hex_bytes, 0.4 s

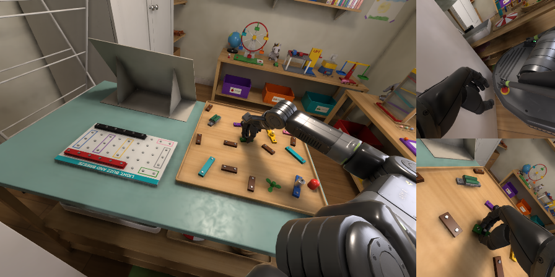R 232 466 550, 0 100 0, -18 -1 98, 15, tips 15 32 124, 24 61 125, 6 62 125, -9 40 61, -21 39 55. L -139 807 -314, 8 99 15, 21 13 -97, 31, tips 15 -23 124, 21 -70 126, 4 -70 125, -12 -71 122, -28 -73 109. Base. Head -45 34. Camera 1246, 9 66 74, 99 -14 0

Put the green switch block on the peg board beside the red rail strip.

86B7D6672800800800FF380080080080080080080080080080280A7CD7FD80E7ED800800800800800800AD5800800800800800800800800800800800800800800800800800800800800
